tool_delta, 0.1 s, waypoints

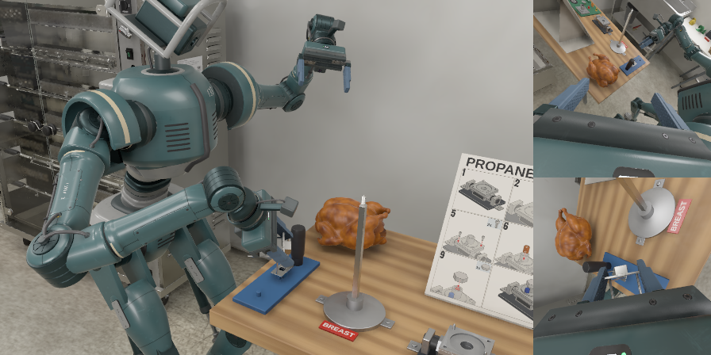R 42 506 881, 52 75 39, 0 46 -89, 51. L 151 287 1344, -3 59 -81, -98 -16 -8, 110. Base. Camera 1468, 0 38 93, 100 -1 0

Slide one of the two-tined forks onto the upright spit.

R516493494501495526490 L500500500 B500500500
